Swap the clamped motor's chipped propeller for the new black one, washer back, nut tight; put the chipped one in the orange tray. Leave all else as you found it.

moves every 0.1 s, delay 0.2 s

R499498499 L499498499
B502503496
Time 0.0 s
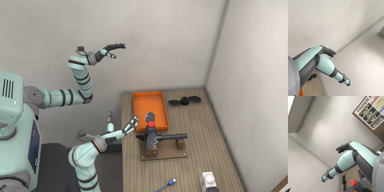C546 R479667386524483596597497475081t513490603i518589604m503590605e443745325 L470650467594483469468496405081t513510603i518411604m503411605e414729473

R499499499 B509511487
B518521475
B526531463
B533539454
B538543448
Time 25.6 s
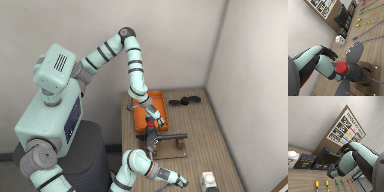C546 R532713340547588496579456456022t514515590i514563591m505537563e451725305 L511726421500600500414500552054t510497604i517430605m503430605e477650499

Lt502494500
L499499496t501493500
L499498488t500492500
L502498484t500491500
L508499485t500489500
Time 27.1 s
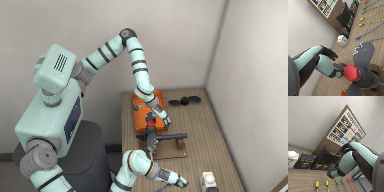C546 R532713340547588497579457456022t514515590i514563591m505537563e451725305 L518726422500600500414500551045t512488604i517430605m503430605e477651500

L480499494t500501500e500494494
L491499496t500499500
Lt500499500
hold
Lt500499500i500501500
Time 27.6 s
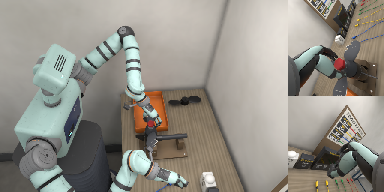C546 R532713340547588496579456456022t514515590i514563591m505537563e451725305 L508726422500600500414500551049t513492604i517430605m503430605e475649501

L499499501500505500500t500494500i500506500m500506500
L499499500500513500500t500488500i500512500m500511500
L499498500500512499500t500488500i500512500m500512500
L499498501t500489500i500511500m500511500
L498499501500487500500t500503500i500499500m500504500
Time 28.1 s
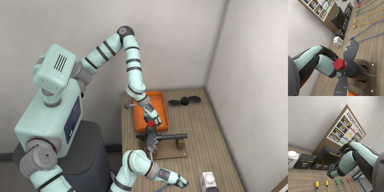C546 R532713340547588496579456456022t514515590i514563591m505537563e451725305 L508726422500600500419500559037t513486604i517436605m503436605e475650502

L498499500500465501500t500496499i500504499m500500499
L498499500500451501500t501486496i499511497m500503498
L498498500500446500500t502477493i499516495m501507497
L499498500500445499500t503476493i499517495m501508498
L499498500500445499500i499518495m501508498
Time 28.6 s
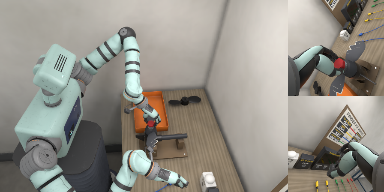C546 R532713340547588496579457456022t514515590i514563591m505537563e451725305 L508726423499600500403499523028t512482604i518440606m503442605e478647495

L499498500500446499500i499517495
L498498500500446500500t503476492
L498498500500445500500
L498498500501445500500
L498498500501446500500
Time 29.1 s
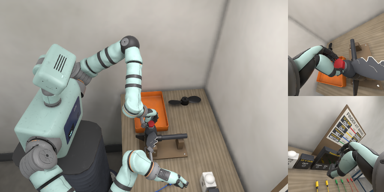C546 R532713340547588496579457456022t514515590i514563591m505537563e451725305 L508726423500600499430499429026t512481604i518442605m504443605e482646471

L499499500500446500500
L499499500500446499500
L499498500500446500500
L499499500499446500500t505476493m500508497
L499499501499446500500
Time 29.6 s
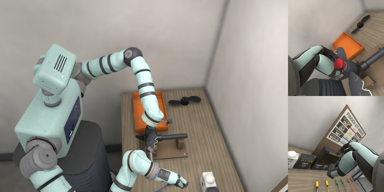C546 R532713340547588496579457456022t514515590i514563591m505537563e451725305 L508726422500600500525500403026t511481604i518442605m504443605e486654461

L499499501500446500500
L499499501500447500500
L499499502499447500500
L499499502499446500500
L499498501499460500500
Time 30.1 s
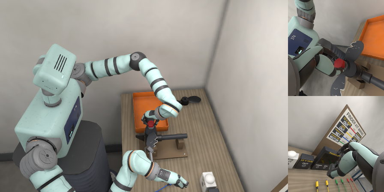C546 R532713340547588497579457456022t514515590i514563591m505537563e451725305 L508725422501600501596500471026t514481604i518441605m503443605e491667472

L499496501499482500500
L499496501
hold
Lt501483496i499513497m500505499
hold
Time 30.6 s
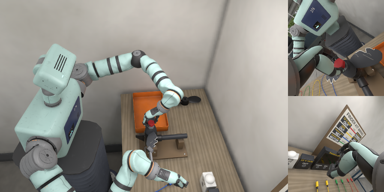C546 R532713340547588496579456456022t514515590i514563591m505537563e451725305 L508725422501600500596499527026t513481604i518441605m503443605e491673485

hold
Lm501505498
hold
hold
hold
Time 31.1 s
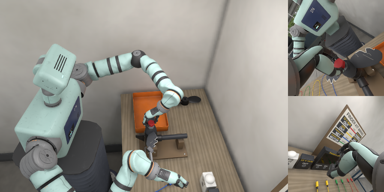C546 R532713340547588496579456456022t514515590i514563591m505537563e451725305 L508725422501600500596499527026t513481605i518441606m503443605e491674485

R495499513500497502500e504498503 L499489501500498500500
R491500528500493504500 L501480503500496500500
R488500540500489507500 L509479511500491500500
R485501549500486508500 L519482520500485500500
R484502553499485509500 L525489526500482500500
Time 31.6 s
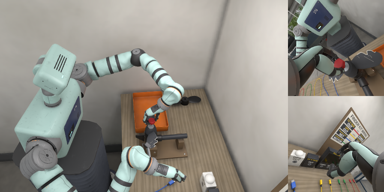C546 R530714348543590500583460462022t514515590i514563591m505537563e453725307 L509720423500600500595500531027t513481605i518441606m503443605e490672486

R485501553499486509500e520496525 L528497528499481500500
R485501553498486509500 L528506527500481500500
R484502552498485509500 L526513525500482500500t501481495i500513496
R484502552498485509500 L523521522500482499500t501479493i500515495m500506498
R484502552497485509500 L519526519500481499500t502477493i499516495
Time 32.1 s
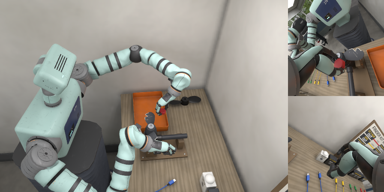C546 R522716377527596506596474488022t514515590i514563591m505537563e463724320 L524719437500600500579500562027t513481605i518441606m503443605e488672494

R483501553497485509500 L517530517500481499500t503476492i498517495m501507498
R483501553497485508500 L515533515500481499500
R484502552496486508500e511491538 L513534513500481499500
R485502549496486507500 L512534512500481499500
R487501540497488506500e507487527 L512535511500481500500
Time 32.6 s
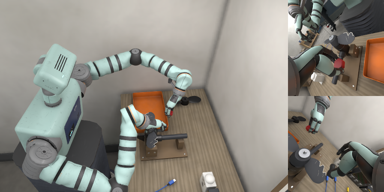C546 R513718406509600504598491517022t514515590i514563591m505537563e472718338 L534735447500600499552501585026t513481604i518441606m503443605e487682501

R490500528498492504500e506484515 L512535510500482500500
R494499513e504490506 L511535510501482499500
R497498503501499500500 L511535510501481499500
L511535510500481499500
L511533511500482499500
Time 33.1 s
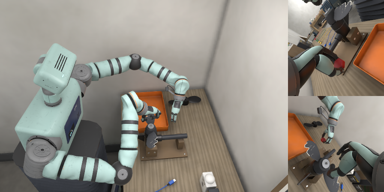C546 R508719423500600500595500531022t514515590i514563591m505537563e476711351 L542756454499600500519500598026t513481604i518441606m503443605e485693504

R499498499500500500500 L509526509500486499500
L506518505500490499500
L502509502500494499500
Lt501480494i500516495m500507497
Lt501484496i500513496m500505498
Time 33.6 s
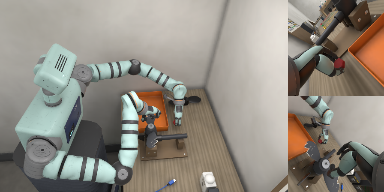C546 R508719423500600500595500532022t514515590i514563591m505537563e476711351 L547771459500600500492500600026t513481604i518441606m503443605e483703505

hold
hold
hold
R498499498 L499498498
L499497497
R499498498
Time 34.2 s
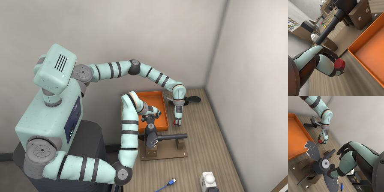C546 R508719423500600500595500532022t514515590i514563591m505537563e476711351 L547771459500600500491500600026t512482604i519442605m503443605e483703505

L498498499
hold
hold
R499511498 L498506499
R501523498 L498514499
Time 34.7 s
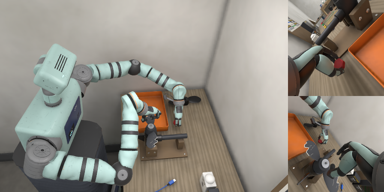C546 R508719422500600500595500532022t514515590i514563591m505537563e476711350 L547771458500600500491500600026t512482604i519442605m503443605e483703505

R501525498 L498515499t503482496
R499522498 L498513500
R498517499 L498510499
R498512500 L499507499
R498507499 L499503499
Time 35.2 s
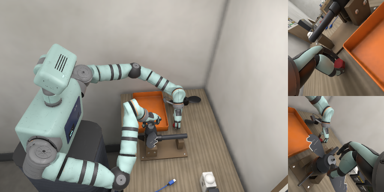C546 R509731422500600500595500532022t514515590i514563591m505537563e473719349 L547778458500600500491500600026t513482605i519442605m503443605e483707503

hold
L498498499
hold
Rt500502500i500498500 Lt502487497i499509498m500503499
R498498500t500504500i500496500 Lt501495499i499503499m500501499
R498498501i500496500 L499499499t500501500i500499500m500499500
Rt500504500i500495500 Lt500501500i500499500m500499500
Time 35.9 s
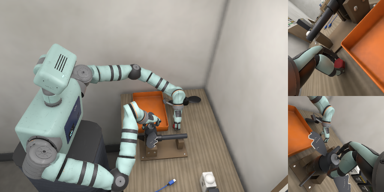C546 R508734422500600500595500532022t514516590i514563591m505537563e472721348 L547780458500600500491500600027t513482605i519442605m503443605e483709502

Rt500498500i500500501 L498497499t500502500i500499500m500498500
Rt500502499i500497499m500500499 Lt500502500i500498500m500497500
Rt501507498i501492497m500500497 Lt500505500i500495500m500494500
Rt501511497i502489495 L499497499t500509500i500490500m500489500
R498497499m500500497 L499494499t500513500i499486500m500485501
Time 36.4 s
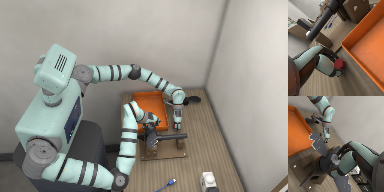C546 R508734422500600500595500532018t513518590i514559592m505537562e472721349 L547780458500600500491500600032t513484605i519439605m503441605e483709502

R498491499t501512497i502489496m500500497 L498486499t500515500i499484500m501483501
R499483499e503493504 L497477500500502499500m501488500
R499478498t501512496m501500497 L496471499500508498500
R499475495 L493469496500514496500
R501474480 L491468494500517495500
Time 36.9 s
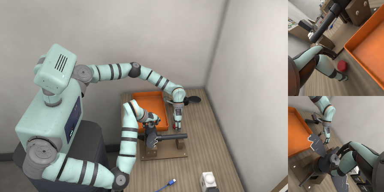C546 R508730422500600500595500532016t514519591i514558591m505537558e473720349 L547775458501600500492500600069t513502605i518420606m503420606e483706504

R502475464i502488495m500500498 L489469493500518495500
R503480453e497495466 L487469492499518495500
R505485449e493500463 L487470492499518495500
R505487448m500501498e490501463 L486470492498518495500
R505488447e488501463 L486470492498518495500
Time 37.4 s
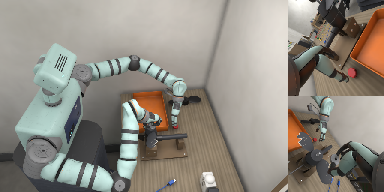C546 R510718409501600500595499532016t514520591i515558592m506537554e474713339 L543759456510599498523500597073t513504605i518419606m504418605e483696508

R504489447e486501465 L487470493498518495500
R504489447e485501467 L487471492497518496500
R505488447e484501470 L486471492497518496500
R505489448e484501473 L486471492497518496500
R504489449e484500476 L485472491496518497500
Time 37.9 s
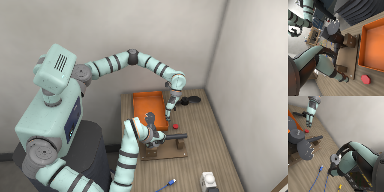C546 R513712381501600501595499532016t514520591i515558592m506538553e467714319 L537743451518598489554500584073t513504605i518419606m504418605e482688510

R504489451e485500479 L483474490496518497500
R503491460e488500485 L482476490496518497500
R502493472e493500491 L480478489496518497500
R501495486 L478481487495518497500
L477483486495517498500
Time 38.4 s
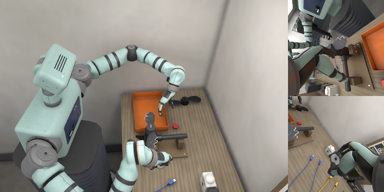C546 R516707354500600501595500532016t514520591i515558592m506538553e458714306 L529729446519595476579500561073t513503605i518419606m504418605e481681510

L476486485495517498500
L475490485495518498500
L475493484495518499500
L476495484495517500500
L480497487496514500500
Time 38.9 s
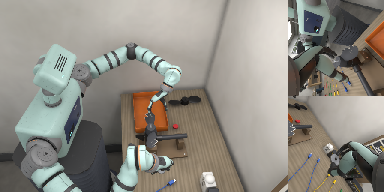C546 R516706351500600500595500532016t514520591i515558592m506538553e458713305 L516721438514591461595499531073t513503605i518419606m504418605e481679510

L485498491497510500500
L491498496498505500500
L496499499
hold
hold
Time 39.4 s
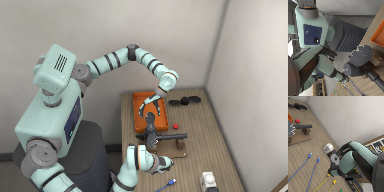C546 R516706351500600500595500532016t514520591i515558592m506538553e458713305 L507720431504588453600500509073t513503605i518419606m504418605e483679507

hold
hold
hold
L499499501
hold
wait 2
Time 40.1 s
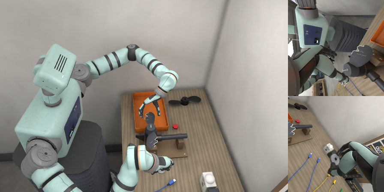C546 R516706351500600500595500532016t514520591i515558592m506538553e458713305 L507720432504588453600500509073t513503605i518419606m504418605e483679507

L499507495
L499516491500501500500
R499499501 L500522488
L500524486500501500500
L500520489
L500514492
